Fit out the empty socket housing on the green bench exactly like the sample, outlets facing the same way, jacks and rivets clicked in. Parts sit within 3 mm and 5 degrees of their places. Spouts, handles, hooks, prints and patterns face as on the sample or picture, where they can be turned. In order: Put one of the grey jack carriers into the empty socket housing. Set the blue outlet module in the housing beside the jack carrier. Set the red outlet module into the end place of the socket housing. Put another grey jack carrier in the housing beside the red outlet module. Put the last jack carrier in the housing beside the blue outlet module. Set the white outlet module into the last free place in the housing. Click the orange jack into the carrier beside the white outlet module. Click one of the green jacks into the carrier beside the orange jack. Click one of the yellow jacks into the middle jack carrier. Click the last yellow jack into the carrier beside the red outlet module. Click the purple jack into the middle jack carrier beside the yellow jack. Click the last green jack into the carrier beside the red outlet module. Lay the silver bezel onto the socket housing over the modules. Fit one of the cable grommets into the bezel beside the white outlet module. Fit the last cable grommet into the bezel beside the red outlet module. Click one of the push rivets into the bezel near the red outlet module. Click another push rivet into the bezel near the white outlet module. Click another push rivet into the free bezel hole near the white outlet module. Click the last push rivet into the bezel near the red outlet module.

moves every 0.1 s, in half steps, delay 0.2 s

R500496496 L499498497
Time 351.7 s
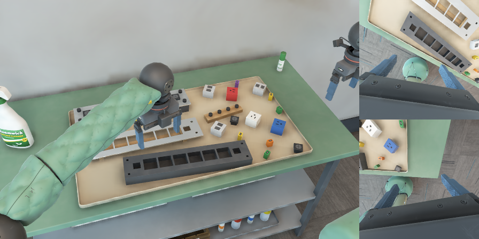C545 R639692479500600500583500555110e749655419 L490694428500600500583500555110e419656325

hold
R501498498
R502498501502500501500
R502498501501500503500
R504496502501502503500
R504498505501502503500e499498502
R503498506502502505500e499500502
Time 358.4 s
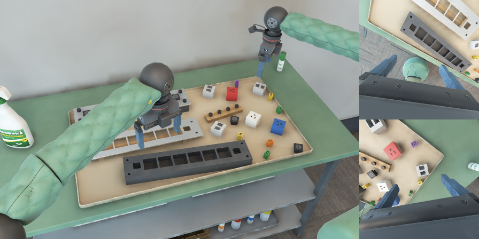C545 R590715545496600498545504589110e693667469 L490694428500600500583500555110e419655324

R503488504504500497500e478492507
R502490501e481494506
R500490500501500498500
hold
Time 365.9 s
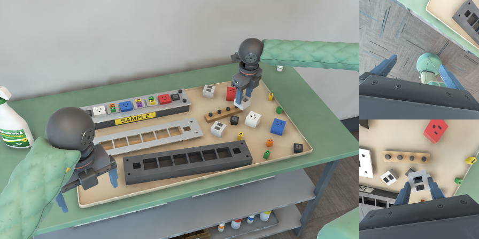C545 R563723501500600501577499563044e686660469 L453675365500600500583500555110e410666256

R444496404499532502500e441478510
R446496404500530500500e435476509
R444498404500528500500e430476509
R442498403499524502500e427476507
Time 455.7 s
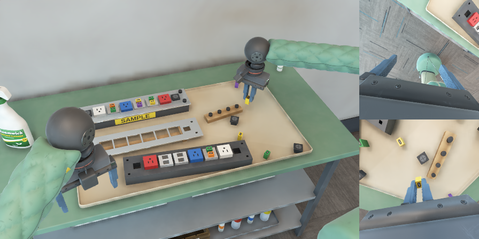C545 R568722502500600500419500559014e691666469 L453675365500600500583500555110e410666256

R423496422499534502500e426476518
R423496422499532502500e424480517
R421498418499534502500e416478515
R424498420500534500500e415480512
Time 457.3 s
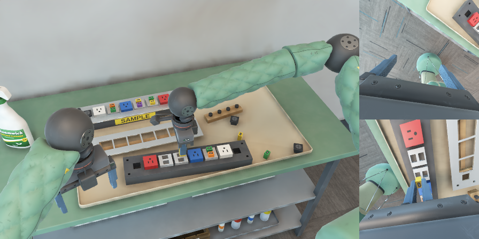C545 R506727442501600500480500598014e628649473 L453675364500600500583500555110e410666256

R503506499
hold
hold
hold
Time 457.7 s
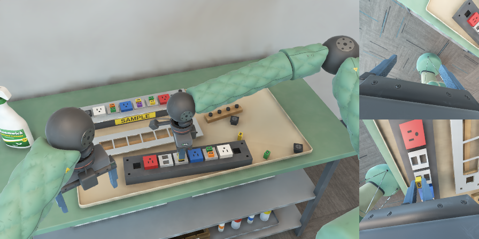C545 R506730442501600500480500598014e626651474 L453675364500600500583500555110e410666256

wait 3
R504496500
R506498501
hold
hold
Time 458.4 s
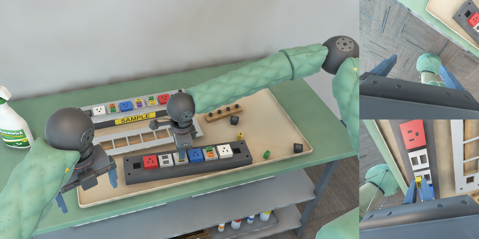C545 R506730442501600500480500598014e626651474 L453675364500600500583500555110e410666256

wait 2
R503500499
R502502501
R502506501
R503508499
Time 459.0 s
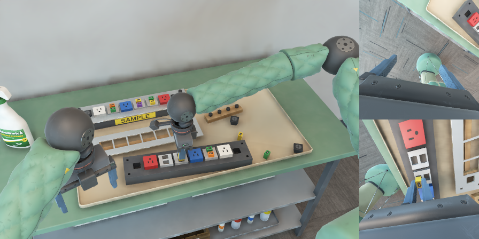C545 R506731442501600500480500598014e626651474 L453675364500600500583500555110e410666256

R503510499
R503510499
R503510499
R503508499
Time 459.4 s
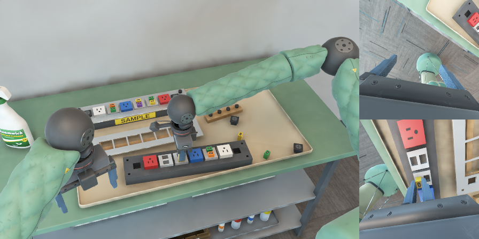C545 R506733442501600500480500598014e626652474 L453675364500600500583500555110e410666256

R503508499
R503510499
R503510499e488506501
R503512499
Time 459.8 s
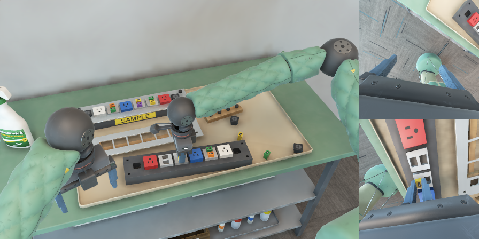C545 R506736442500600500480500598014e626654475 L453675364500600500583500555110e410666256

R503516499
R504522500
R504524500
R504526500
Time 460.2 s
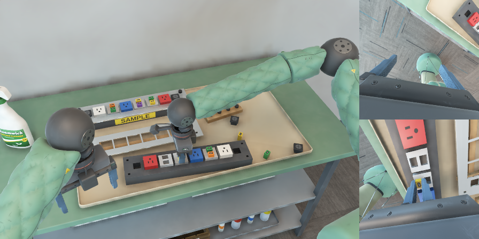C545 R506736442500600501480499598014e625653474 L453675364500600500583500555110e410666256

R504524500
R504520500
R504514500
R504510500
R504504500
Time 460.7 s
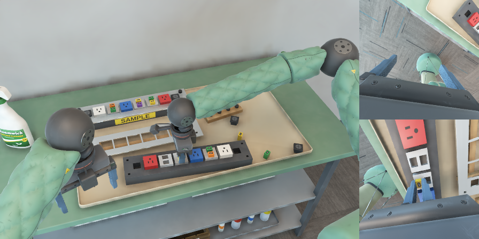C545 R506736442500600500480500598014e625654475 L453675364500600500583500555110e410666257

hold
R503502499
hold
hold
hold
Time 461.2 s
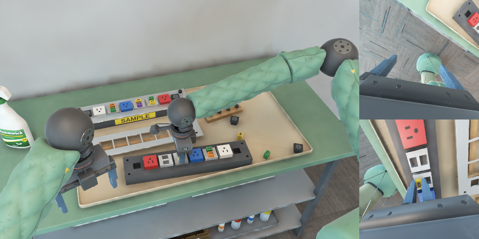C545 R506736442500600500480500598014e625654475 L453675364500600500583500555110e410666256

R504500500500500500510
R504500500500500500508
hold
R503496499
hold
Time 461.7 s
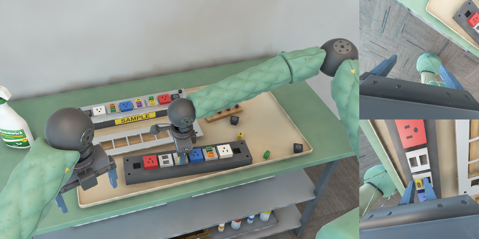C545 R506736442500600500480500598024e626654475 L453675365500600500583500555110e410666256

hold
hold
R503496499
R503492499
R503480499
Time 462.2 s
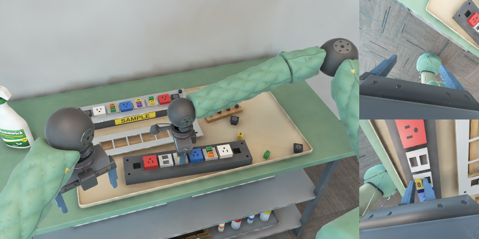C545 R506736442500600500480500598022e626654475 L453675364500600500583500555110e410666256

R507466504500502500500
R529456517499504502500e528486499
R553458532499508502500e555488502
R577470547500514500500e577498504
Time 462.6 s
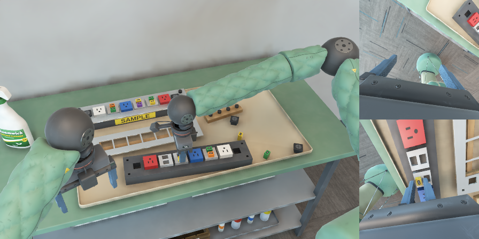C545 R507732442501600500480500598022e627652474 L453675364500600500583500555110e410666256

R587488554500520500512e583510505
R591496558500524500500e591514502
R590498557500528500500e590514499
R591500554500530500500e588516496
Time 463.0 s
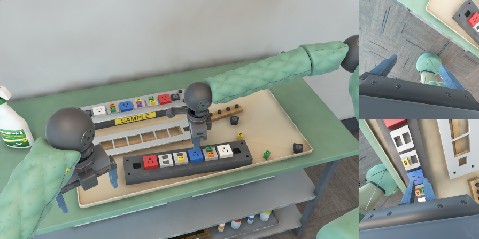C545 R521727451500600500490500599022e643650474 L453675364500600500583500555110e410666256

R589496555501530498500e584516494
R592496557501530498500e586518490
R592500557500528500500e585520488
R589508555500526500500e576524488
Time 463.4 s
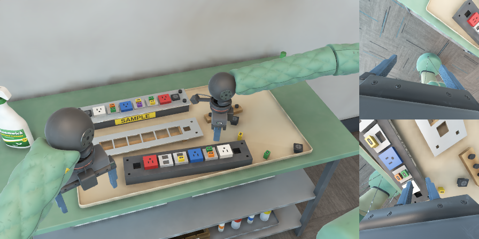C545 R539727463500600500511500599034e664653473 L453675364500600500583500555110e410666256

R578516549500522500500e564530490
R558530537500518500500e541528494
R536538521500512500500
R518534509
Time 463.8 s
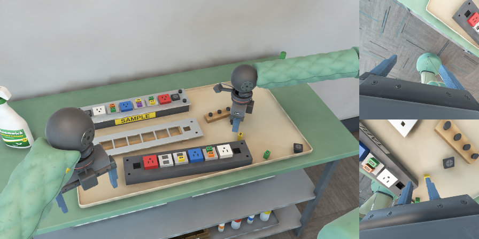C545 R557728475500600500529500596034e683657470 L453675364500600500583500555110e410666256

R508524502
R503514499501500498500
R501506498
hold
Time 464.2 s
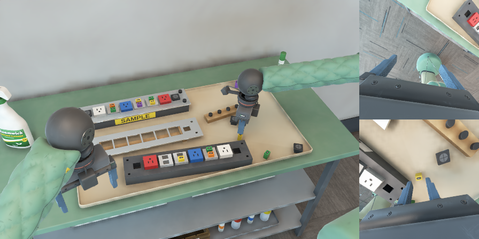C545 R562736478500600500534500594034e687661469 L453675365500600500583500555110e410666256

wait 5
R501498498
hold
hold
hold
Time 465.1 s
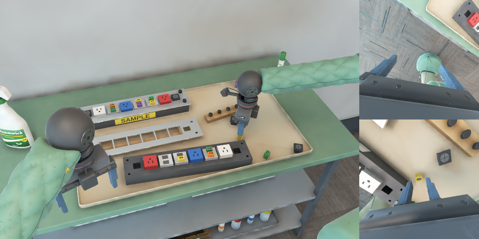C545 R562737478500600500535500594034e686661470 L453675364500600500583500555110e410666256

R501512498
R501526498
R501530498
R501526498
R503518499
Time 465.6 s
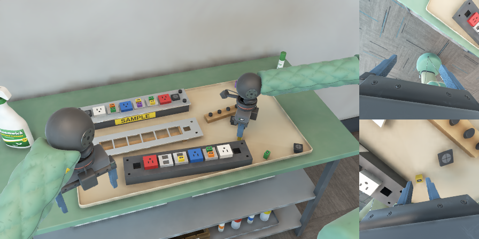C545 R562740477500600500535500594034e686663470 L453675364500600500583500555110e410666256

R503506499
R501500498
R501498498500500500474
hold
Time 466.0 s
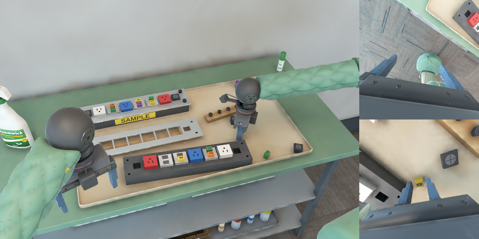C545 R562744477500600500535500594034e686665471 L453675365500600500583500555110e410666256

hold
hold
hold
hold
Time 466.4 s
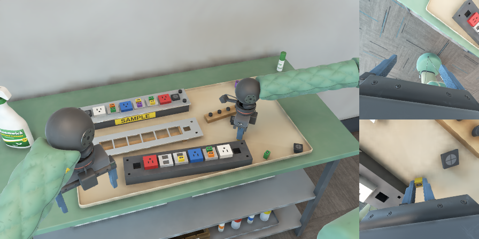C545 R562744477500600500535500594019e685665471 L453675364500600500583500555110e410666256

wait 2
R503494499
R503480499e491488500
R501460498500502500500
R493432496500508500500
R484414492500514500500
R461414480500524500500e456456502
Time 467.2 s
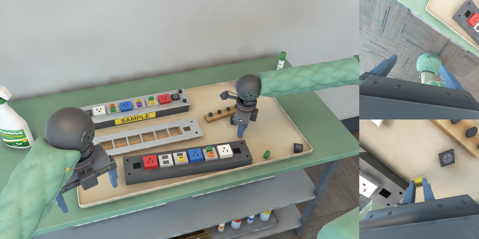C545 R562739477501600500536500593019e686662470 L453675365500600500583500555110e410666256

R436430467500532500500e429450506
R416460459500538500500e406456512
R403486452500540500500e395468516
R397496451499540502500e384472515
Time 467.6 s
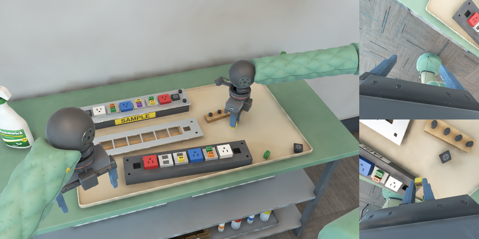C545 R551723473501600500553500585019e679653470 L453675364500600500583500555110e410666256

R401498451499538502500e385476508
R401498451501540503500e384476503
R401498451502540501500e384478499
R400496450500540500500e377482495
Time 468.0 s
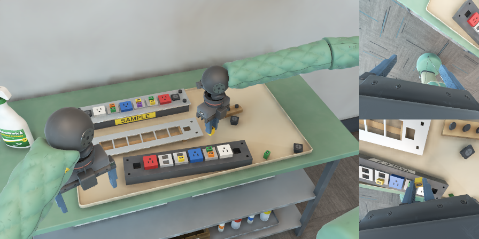C545 R530723463501600500575500566019e657646472 L453675365500600500583500555110e410666256

R401498451499540502500e383486491
R403500452501540503500e386488486
R410504456501536503500e392494483
R425516461499532502500e404504486
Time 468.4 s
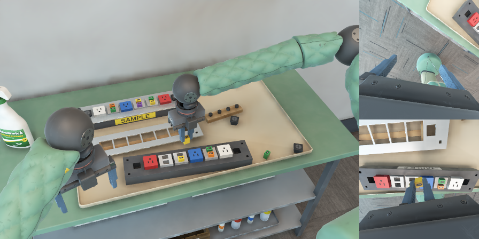C545 R508723452501600500591499541019e633640470 L453675364500600500583500555110e410666256

R445526472500524500500
R472530485500514500500
R492526494
R503516499501502503500
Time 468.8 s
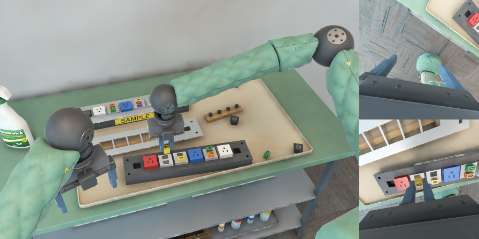C545 R493727445501600500598499521019e615639467 L453675364500600500583500555110e410666256

R503506499
R503500499
hold
hold
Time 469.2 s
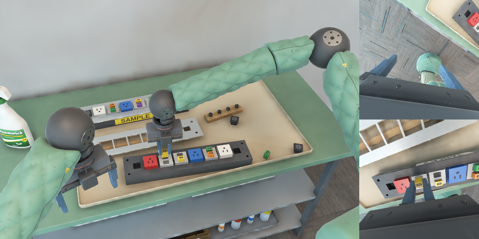C545 R492730445500600500598500519019e612640467 L453675364500600500583500555110e410666256

hold
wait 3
R504496500
hold
hold
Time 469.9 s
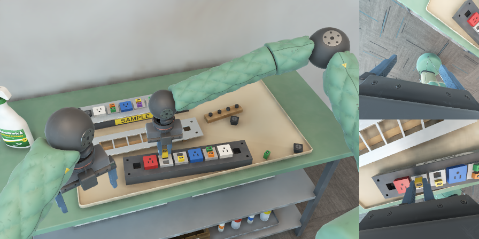C545 R492731445500600500598500520019e612641467 L453675364500600500583500555110e410666256

hold
R503498499
R503500499
R502504501
R502506501
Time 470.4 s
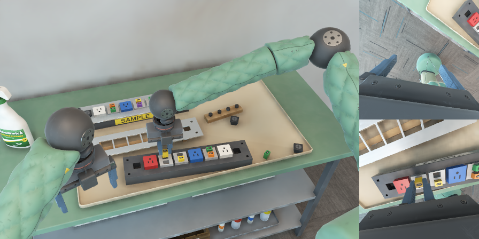C545 R493731445500600500598500520019e613641467 L453675364500600500583500555110e410666256

R503508499
R503508499
R503510499
R503510499
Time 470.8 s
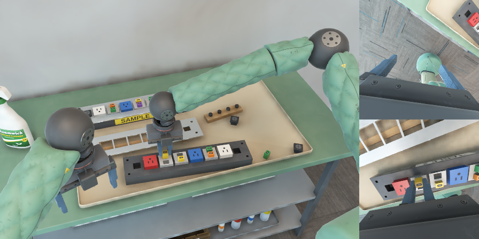C545 R493733445500600500598500520019e612642468 L453675364500600500583500555110e410666256

R503508499
R503508499e487510500
R503508499e485508499
R503508499
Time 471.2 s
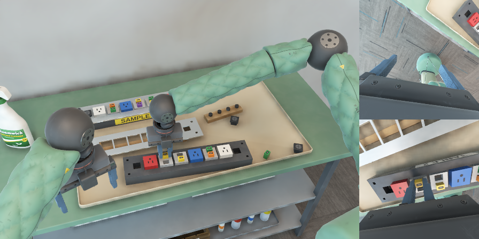C545 R493735445500600500598500520019e612643468 L453675364500600500583500555110e410666256

R503512499
R503516499
R503522499
R504524500
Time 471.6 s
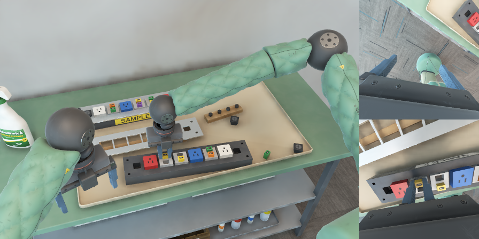C545 R492736445500600500598500520019e611643468 L453675364500600500583500555110e410666256

R504526500
R504524500
R504520500
R504514500
R504510500
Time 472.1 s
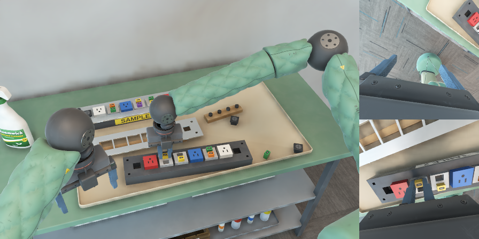C545 R492736445500600500598500520019e611643468 L453675364500600500583500555110e410666257

R504504500
R503502499
hold
hold
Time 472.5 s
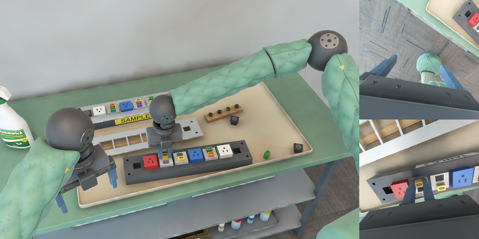C545 R492736445500600500598500520019e612643468 L453675365500600500583500555110e410666257

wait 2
R504500500500500500510
R504500500500500500508
hold
R503498499
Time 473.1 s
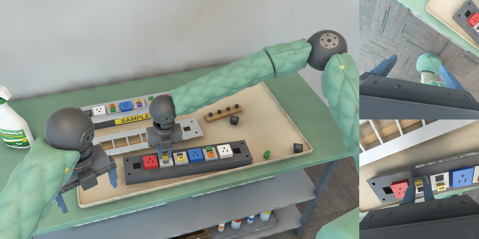C545 R492736445500600500598500519019e612643468 L453675364500600500583500555110e410666256

hold
hold
hold
R503496499
R503490499
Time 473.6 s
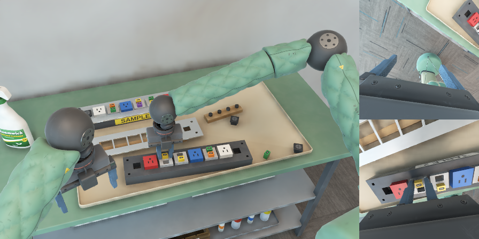C545 R493736445500600500598500519027e612643468 L453675364500600500583500555110e410666256

R504476502
R508462506500498500500e502492496
R525458531500496500500e521492502
R542460558500494500500e545500510
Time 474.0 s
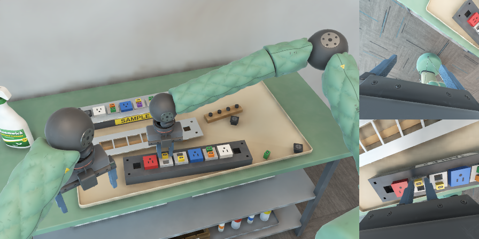C545 R493733445500600500598500520027e612642468 L453675364500600500583500555110e410666256

R557474581500490500500e561516518
R564490589500486500507e561526520
R565496592500482500500e560530520
R566498595500478500500e561530518
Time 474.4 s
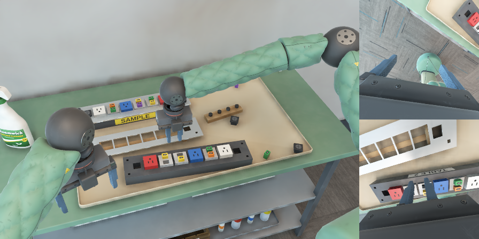C545 R502727458500600500597500526027e623641469 L453675364500600500583500555110e410666257

R565498592500474500500e557532516
R565498592500470500500e553532514
R569498594500466500500e552534513
R568498596500466500500e548534511
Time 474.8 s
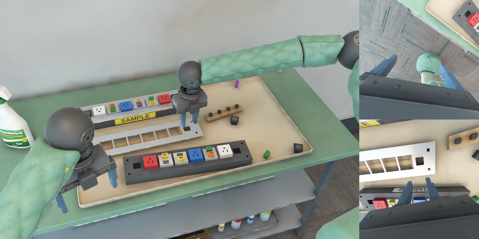C545 R515727478500600500591500542034e638646473 L453675364500600500583500555110e410666256

R563496591502466501500e540532509
R565498592503464499500e537530508
R565498592501464498500e533528506
R567498593500464500500e528532508
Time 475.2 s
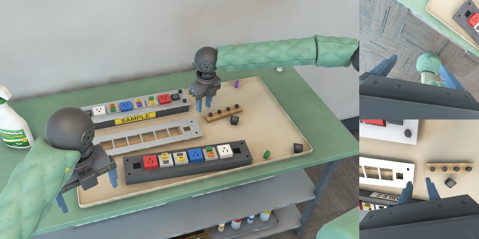C545 R528727498499600500577501563034e651652474 L453675365500600500583500555110e410666256

R565496592500466500500e527528505
R565496592502466501500e522526505
R563498591502466501500e515526506
R565498592501468498500e512524504
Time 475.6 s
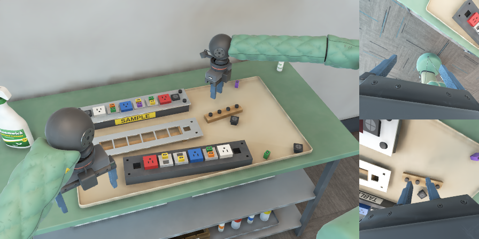C545 R542727518500600499558501581034e660657475 L453675365500600500583500555110e410666256

R565498592501470498500e502522505
R565498592500474500500e502524505
R566504590502478501500e498526508
R562512586502482501500e491526509
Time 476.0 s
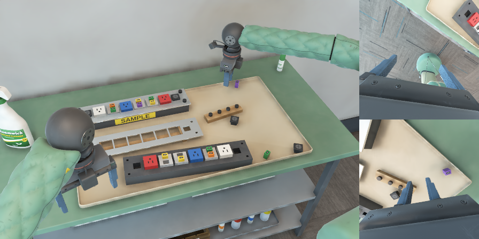C545 R555727538500600499538500592034e665661475 L453675365500600500583500555110e410666256

R547528565503488499500
R533540546501492498500
R514538521
R506530505502498501500
